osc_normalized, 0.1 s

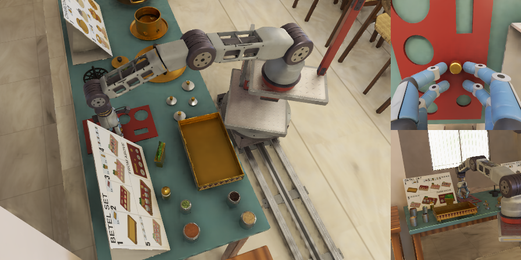R 689 -652 24, -4 7 -100, 88 47 0, 26, tips 18 -22 146, 18 20 145, -18 20 145, -18 -20 145. Base. Camera 1305 -248 1105, -53 -6 -84, -17 99 3

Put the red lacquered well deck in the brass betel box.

[0.000, 0.000, 0.000, 0.000, 0.000, 0.000, 0.55, 0.000, 0.011, 0.001, 0.000, -0.013, 0.000, 0.000, -0.017, 0.000, 0.000, 0.013, 0.000, 0.000, 0.000, 0.000]
